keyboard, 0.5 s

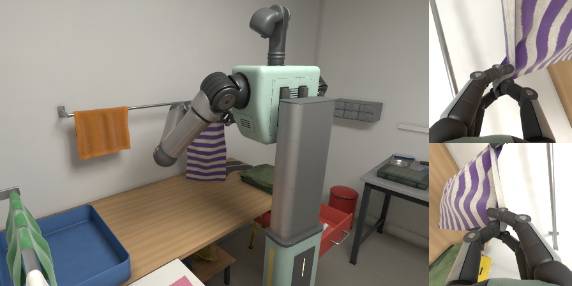R 54 330 1496, -56 45 69, -4 -85 52, 0, tips 0 1 142, 23 -14 139, 0 13 149, -23 -12 140. L -142 332 1504, -5 46 89, -10 88 -46, 0, tips 0 -3 140, 23 13 140, 0 -13 151, -23 10 140. Base. Camera 1550, 0 30 95, 100 -1 0

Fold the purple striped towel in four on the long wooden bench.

R> a1 f22 s4 k1 l1 L> a1 f22 s3 k1 ring 0 1 0
